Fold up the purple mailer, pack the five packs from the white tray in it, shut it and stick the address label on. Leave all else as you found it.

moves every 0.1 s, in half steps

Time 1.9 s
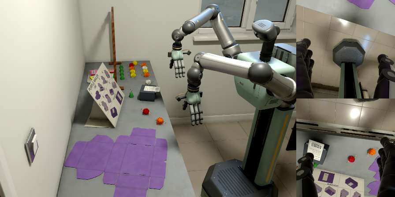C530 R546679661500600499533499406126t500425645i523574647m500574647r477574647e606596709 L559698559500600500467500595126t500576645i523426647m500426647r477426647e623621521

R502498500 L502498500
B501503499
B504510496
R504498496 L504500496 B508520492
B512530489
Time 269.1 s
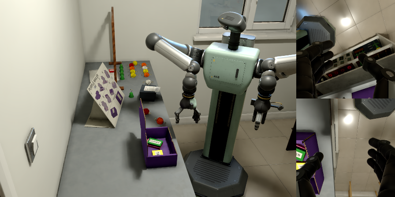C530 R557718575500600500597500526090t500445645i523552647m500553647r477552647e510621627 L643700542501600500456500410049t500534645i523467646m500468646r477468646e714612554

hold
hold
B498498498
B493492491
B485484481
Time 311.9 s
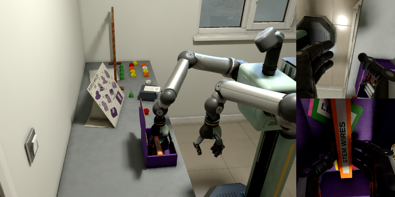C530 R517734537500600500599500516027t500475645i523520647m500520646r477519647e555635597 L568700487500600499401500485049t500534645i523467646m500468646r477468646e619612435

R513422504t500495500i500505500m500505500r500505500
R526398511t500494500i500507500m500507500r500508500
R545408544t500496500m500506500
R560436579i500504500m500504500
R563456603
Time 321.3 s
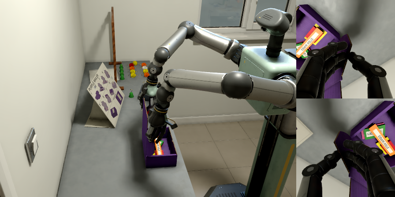C530 R500698574479598497579515441003t500484645i523505646m500505646r477512647e556605634 L509697506479598497440485421000t500512645i523495646m500495647r477489647e580607463

R521498483486564498500t500512496 L515498524514436502500
R519498481486564498500r500495498 L512498526514436502500e490512511
R515498478486562498500t500508497m500498499r500494498 L508498525514438502500r500504498e491498517
R514496476486562498500m500497499 L506496527514438504500e491496521
R512498475486562496500e495502477 L504498527514436504500e489504521
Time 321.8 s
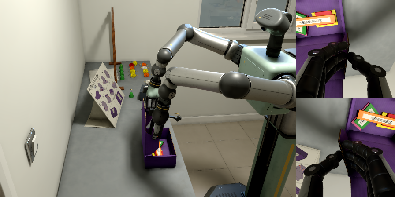C530 R503698569479598497532504405000t500487644i523503645m500505646r477509646e555609633 L511697512479598497495496400000t500511645i523495645m500495647r477493646e579608465

R508498475486562496500i500499500r500497499e498494473 L500498526514436502500e491502523
R506496473486564498500m500496498e496502475 L498498526514436502500i500501499m500505498r500501500e490496527
R504496474486562498500e493510477 L497498524512440504500e489504523
R501498476488556498500t500507497e496500473 L495498521512444504500e489506521
R499498480490550499500e498496473 L493498519512450502500e491498523
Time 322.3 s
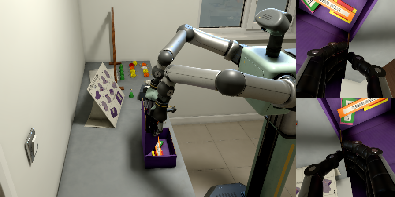C530 R504698563479598497477492403000t500488644i523503645m500504645r477507645e554609628 L509697518479598497550508414000t500511645i523495645m500494647r477493646e577608470

R497498481490546499500m500496499e495504477 L494498515510456501500e491500523
R496498483490540499500 L496500516508460501500e491508519
R497498490494526499500 L498500512506474501500
hold
hold
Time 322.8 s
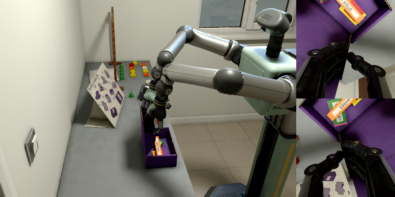C530 R503697560479598497454488412000t500488644i523503645m500505646r477508646e554609625 L508697520479598497569512428000t500510644i523495645m500494647r477492647e575608473

hold
R505498509506468501500t500503499m500498499 L509500491494532499500t500497499i500501500m500503499
R509498522512436502500t500499500m500499500r500500499 L515500482488562498500t500501500i500501500m500501500r500499500
R508498527516426502500i500501500m500501500r500501500 L516500476486572498500i500499500m500499500
R504498527516424502500t500499500r500501500e508480513 L512500475484572498500e511482492
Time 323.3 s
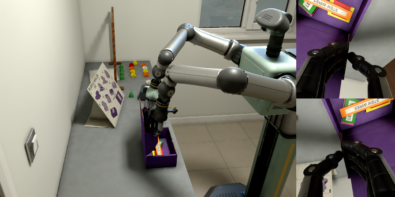C530 R504697565479598497497496400001t500486644i523504645m500506646r477508646e555607628 L510697516479598497532504405001t500512645i523495645m500494647r477491647e577606470

R500498526516424502500i500502500m500502500r500502501e508478511 L508500473484572498500t500501500i500498500m500498500r500498500e511478495
R496496526514428504500t500499500i500502500m500502500e508482511 L506498473484570496500i500498500m500498500r500498500
R495496521512440504500t500495500i500506500m500506500r500506500 L503496478488560496500t500505500i500494500m500495500r500494500
R495490518510452501500t500489500i500513501m500512500r500509500 L499492482490550499500t500510500i500490501m500489500r500491500
R498476512508462501500i500514501m500513500r500510500 L500480486492540499500t500513500i500487501m500486500r500489500
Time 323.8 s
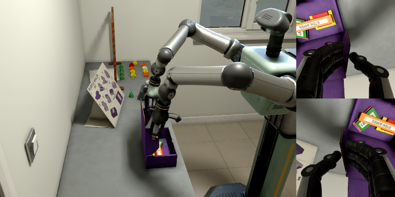C530 R502696571480598496551508415015t500481644i523512646m500513646r477515646e557602632 L511696510480598497476492403013t500518645i523487646m500487647r477485647e581600468

R499460508506470503500t500493500i500511501 L504470488494530499500i500488501m500488500r500490500
R502442500502472502500t500498500 L517460496500508500500t500506500i500491501
R505428491498466502500i500503500 L536462505508486499500t500502500
R510416475493446503500t500501500e525460510 L566488516521460497500
R512414461491430507500i500501500e525460512 L590524523529442496500e524528433
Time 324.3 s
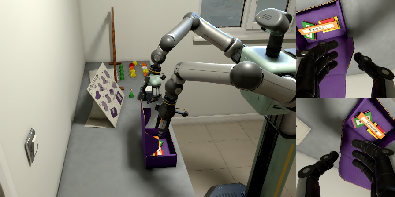C530 R503678567480597487580508441026t500476645i523520646m500521646r477520646e562593635 L521691511481598504487501401031t500526645i523477647m500477647r477477647e586597461

R505420448489422508500e518472505 L584560520527444496500e513546439
R495436435484422510500e505488493 L561586515521460497500e500560458
R476458416480422513500e492506475 L533610509512478498500e485570480
R463482408478428515500 L510616503504492499500e474568498
R468516425482446514500 L502608500e473562508
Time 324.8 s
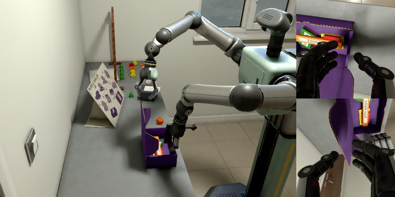C530 R498667546488591461599514504026t500477645i523521646m500521646r477520646e563591631 L531717514481598511513514402031t500526645i523477647m500477647r477477647e585612451

R481544453487468508500 L504592501e479556507
R495558481493486505500 L504572501e482548510
R503556496 L504558501e487538508
R506534501 L504532501
R504510503
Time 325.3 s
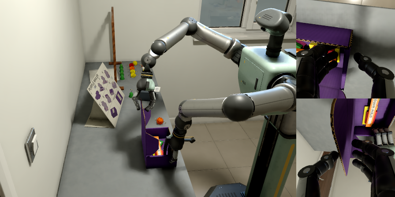C530 R497679542490589456597518514026t500477645i523521646m500521646r477520646e558599629 L531732514481598511513514402031t500526645i523477647m500477647r477477647e581623453

hold
hold
hold
Rt500501500i500499500m500499500r500499500 L502500500t500498500i500502500m500503500r500502500
R504500501500500502500t500504500i500496500m500496500r500496500 Lt500495500i500505500m500506500r500505500
L502500500t500495500
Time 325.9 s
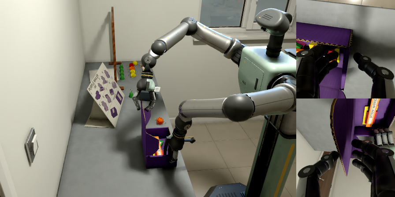C530 R497679542490589456597518514024t500478645i523520646m500520646r477520646e558599629 L531732514481597511513514402027t500524645i523478647m500479647r477478647e581623453

R506498501499500504500t500504500i500496500m500496500r500496500 Lt500495500i500506500m500506500r500505500
R510498501498500512500t500504500i500496500m500496500r500496500 Lt500495500i500506500m500506500r500505500
R514498504497500520500t500504500i500496500m500496500r500496500 Lt500495500i500506500m500506500r500505500
R516498504497500524500t500504500i500496500m500496500r500496500 Lt500495500i500506500m500506500r500505500
R516500504496500526500t500504500i500496500m500496500r500496500 Lt500495500i500506500m500506500r500505500
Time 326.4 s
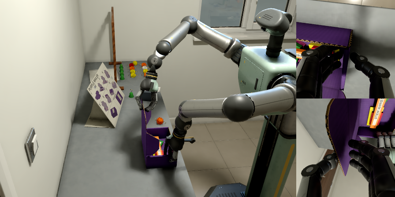C530 R499679542480587455595528513014t500483645i523514646m500514646r477514646e560598635 L531733514481597511513514402013t500518645i523485647m500487647r477485647e581623453

R520504503495500532500t500504500i500496500m500496500r500496500 Lt500495500i500506499m500506499r500505500
R522508503494500540500t500504500i500496500m500496500r500496500 Lt500499500i500506499m500507499r500505500
R526510504493502546500t500502500i500496500m500496500r500495500 Li500506500m500502499r500505500
R528514504493502551500t500499500i500501500m500496500r500495500e502514527 Lt500501500i500505500r500505500
R528520504492500553500m500496500r500495500 L502500500t500496499i500500499m500503499r500501500
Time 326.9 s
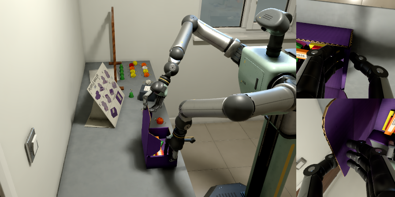C530 R504681543448569450576565510007t500484645i523511647m500508646r477508647e562599645 L531732514481597511513514402008t500517646i523492647m500491647r477491647e581623453

R524524503494500554500m500496500e485554522 Lt500491497i500501498m500505498r500502498
R520528505495500552500t500506498i500496499m500500499r500500499e479586531 Lt500488495i500502498m500506498r500503498
R516530504493500548500t500512496i500494498m500499499r500499498e479608531 Lt500488495i500504498r500504497
R511530506494502542500t500515495i500493498m500498499r500498498e483604522 Lm500507498r500505498
R507526505495502536500i500493498m500498499e485592506 Lt500490496
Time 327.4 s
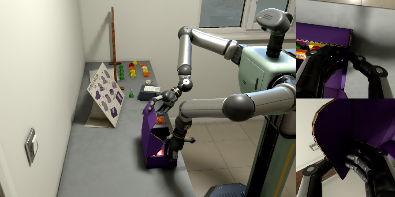C530 R508686543426540446544590506005t500483645i523512646m500506646r477505645e558619652 L531733514481598511513514402005t500514645i523491646m500491647r477491646e581623453

R505524505497500532500m500498499e483578490
R503526505498500530500t500509497m500498499e482580473 Lm500507497
R499530504497500532500e479596463
R499532504495500534500e488610460
R499528506496502530500t500510496i500498500e496600469
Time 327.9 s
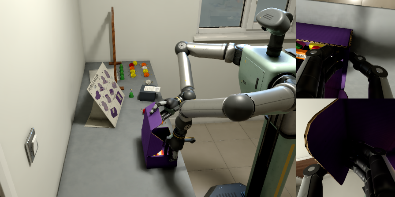C530 R510691543418513445514599501002t500485645i523508645m500505645r477503644e555642647 L531733514481597511513514402005t500514645i523491646m500492647r477491646e581623453

R499516506499502518500
R499510504i500500501
hold
hold
hold
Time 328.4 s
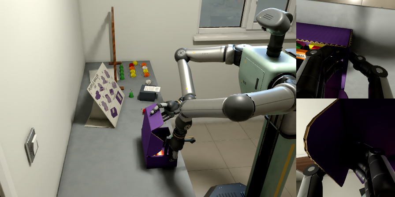C530 R510692543416506446507600500002t500485645i523507645m500504645r477503644e555648645 L531733514481597511513514402005t500514645i523491646m500492647r477491646e581623453

R499512504500500500500t500506498e503512505
R499518506500500498500t500501500e506518511
R501520506503500496500t500499500i500501500m500501500r500501500e508520513
R501520506i500502500e508516513
R501520504503498496500i500503500m500502500r500502500e508516513
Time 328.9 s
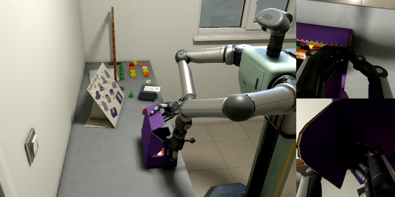C530 R510694544416508446509600501009t500478647i523506645m500505645r477504644e556652647 L531733514481598511513514402005t500514645i523491646m500492647r477491646e581623453

R502518502501498494500t500504498i500504501m500502500r500502500e508514513
R502522502501500490500t500503498i500507501m500505500r500505500e510510518
R502526502504500488500t500501497i500514501m500513501r500513501e508506515
R500530502504498486500t500500497i500514501m500516502r500517502e509504520
R500530502504498486500t500500496i500515501m500517502r500518502e509504520
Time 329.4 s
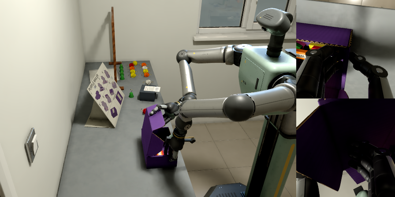C530 R511698544417515446517598502032t500465646i523518646m500515645r477514645e558653652 L531733514481597511513514402005t500514645i523491646m500492647r477491647e581623453

R498532502504500486500t500501496i500512501m500514501r500515501e510504518
R498532502502500484500t500505497e508504515
R496532501502500484500t500511497m500506500r500506500
R495534503504498486500t500516498
R493536503504498486500t500521498
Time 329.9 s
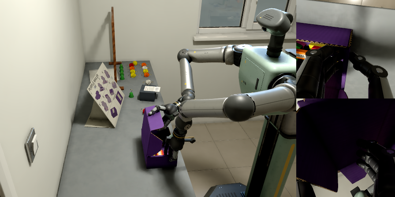C530 R510702544420525446528596503062t500450643i523529647m500529647r477529646e560653655 L531732514481597511513514402005t500514645i523491646m500492647r477491647e581623453

R495534503504500486500t500526498
R507512505504500486500t500530498
R520486505504500484500t500533498
R518466505503498480500t500533497
R512458502503498476500t500528496
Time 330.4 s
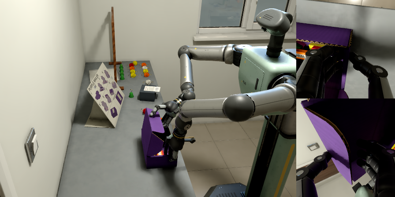C530 R512699544423534446538592504046t500467644i523529647m500530647r477530646e561648660 L531733514481598511513514402005t500514645i523491646m500492647r477491646e581623453

R516456502504498474500t500521496e503444510
R530456504504500472500t500512497
R542452504504500470500t500505499
R556450506505498466500t500498500
R568446508505498462500t500493502
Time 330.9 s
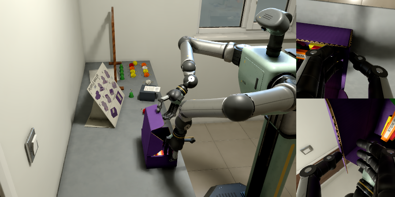C530 R520689545433552447558581507028t500484641i523529647m500530647r477530646e561633660 L531733514481598511513514402005t500514645i523491646m500492647r477491646e581623453

R551462507506502473500t500488503
R522484503504502486500t500486503
R506498499
hold
hold
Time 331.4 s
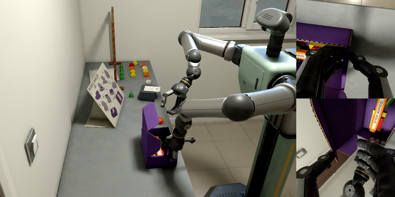C530 R528683547442564449570571509042t500470645i523529647m500530647r477530646e560625658 L531733514481598511513514402005t500514645i523491646m500492647r477491646e581623453

hold
R496486514512494490500t500497500i500503500m500502500r500502500 L502496500t500494498i500503499m500504498r500503499
R488472531525490479500t500494500i500506500m500505500r500505500e510446501 L502494500t500499500i500501500m500501500r500501500
R482466540530488474500 L502492500t500501500i500499500m500499500r500499500
R482468540530488474500 L502488500
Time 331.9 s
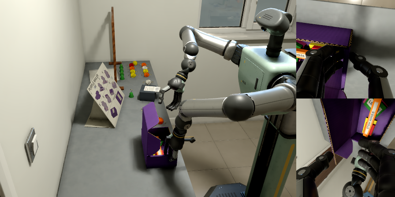C530 R525679553454577456577559523050t500465645i523534647m500533647r477533646e562617658 L531732514481597511513514402007t500515645i523491646m500491647r477490647e581623453

R478472539528486474500 L502460500t500501500i500499500m500499500r500499500
R474474539528484476500 L502430498500504500500i500498500m500499500r500499500
R470478538527480478500e497460467 L497418490498524502500t500504500i500496500m500496500r500496500
R467484536523478479500e499450462 L495426479495548503500t500507500i500491500m500490500r500491500
R457494530516476484500e503452464 L490442470493564503500t500510499i500488500m500487499r500488499
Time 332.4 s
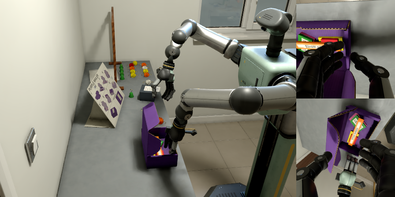C530 R518673564478594472581533548054t500464645i523535647m500535647r477535646e562606652 L531716512481597513495512401014t500519645i523487646m500487647r477486647e586613450

R449500529512472490500e497468463 L489454466491574505500t500512499i500487500m500486499r500487499
R445506529509468491500e490486458 L489460466491578505500t500513500i500487500m500487499r500487500
R445508529507468491500 L487460466491576505500t500513500i500487500m500488500r500488500
R446508527507470493500 L487460466493576505500t500510500i500489500m500490500r500490500e510484497
R446510525507470493500 L486460468493578505500t500506500i500493500e506484501
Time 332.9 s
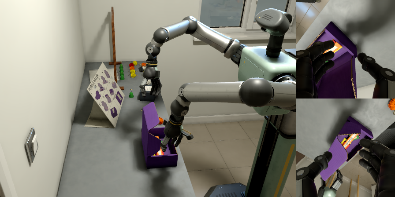C530 R503674571495597477567520571054t500464645i523535647m500535647r477535646e560601641 L527704503487598517431503428048t500535645i523468646m500468647r477468646e591605447

R450518523507470493500 L484462471493578505500t500502500e497492508
R454524522505472495500 L475466476493578505500e489492519
R461530521505476495500 L466472485495578507500e479488533
R465534519505478495500 L456472494495578507500e472494540
R476540511503486496500 L450478499497576508500e460506551
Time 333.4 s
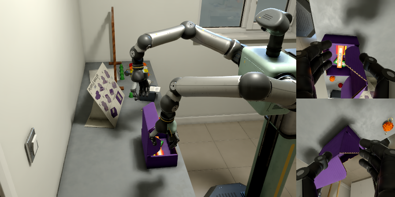C530 R490681577507598482548513587054t500464645i523535647m500535647r477535646e555603621 L519696497494598518400496492054t500537645i523465646m500465646r477465646e589602452

R490546503502492500500 L443480504499578508500e452512564
R500550498 L439480505499578508500e449514575
R507550493500498500500 L442482508499578508500e445520587
R510546489500500500500 L445494514499574508500e448526596
R510538483 L455510520499564506500e452538596
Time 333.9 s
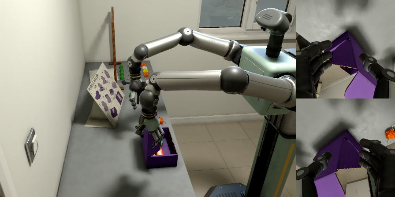C530 R489694576508598483545511589054t500464645i523535647m500535647r477535646e553611619 L502692499502598519421490560054t500537645i523465646m500465646r477465646e577605471

R511534481 L475532531499538504500e464544566
R513530482 L497548538499514504500
R521516479 L514536532
R529504480 L522512527
R527496478500494502500e498508500 L520498527500506502500
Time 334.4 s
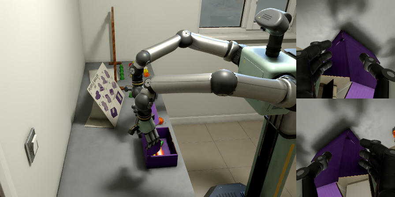C530 R492701570508598483545511589054t500464645i523535647m500535647r477535646e552614620 L500700507503598518433489573054t500537645i523465646m500465646r477465646e573611477

R522496475500488502500 L516498531500512502500
R516498472498486502500 L509500534500512502500
R516500470497488504500 L507500533499512504500
R520500473499490508500 L512500530499510508500r500501501
R525502479498492516500 L521504525498508514500
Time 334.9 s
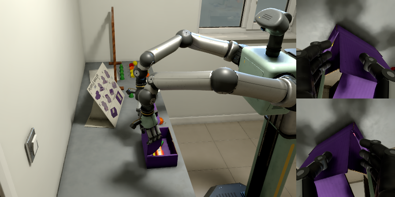C530 R496701564507598483535513593054t500464645i523535647m500535647r477536646e552614620 L503700515502598517441487580054t500537645i523465646m500465646r477463646e573610478

R538506491496496526500e506510574 L536510517498504526500e520510428
R548508503495502538500e510520598 L547512511497500538500r500503500e534516402
R549512507494504544500r500498500 L551514507494498544500r500504500e537514410
R551520507493502546500 L553520508493500546500e534512430
R551530509493500548500r500497500 L551532507495500548500
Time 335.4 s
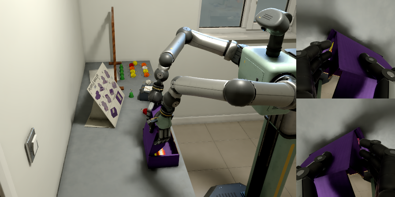C530 R506704563477595480527526592054t500463645i523535647m500535647r477536646e556616644 L512704518473595513448474582054t500537645i523465646m500465646r477463647e582611456

R547538509493500548500 L548538505495500548500r500504499
R541542510493500548500 L544542500493500548500
R534542513493500548500 L539544497493500546500
R523528511495500532500t500500501 L527532498495500532500
R509512505498502514500r500498501
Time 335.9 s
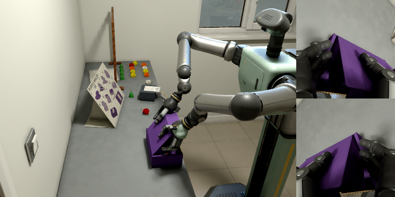C530 R517714566440575473512541590054t500463645i523535647m500535647r477535646e558626654 L523714519434575508463458583054t500537645i523465646m500465646r477466646e585620448

R502502500 L502502498r500501500
hold
Rr500498500
Rt500500499 Lr500500501
Rr500498499
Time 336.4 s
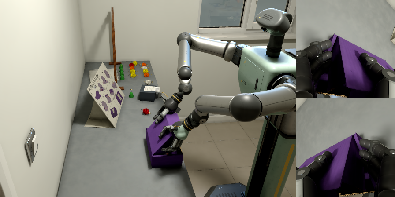C530 R517715566438574474512542590054t500463646i523535647m500535647r477535647e558627653 L523714519434574508464459583054t500537645i523465646m500465646r477466646e585620448

R508494497501500496500 L510496503501502496500
R521490497501500492500 L518492505501502492500t500499500r500501500
R527488496501500490500 L523488505501500490500
R529488496501502492500 L525488506501500492500r500501499
R524498501500502502500 L524498503500502502500
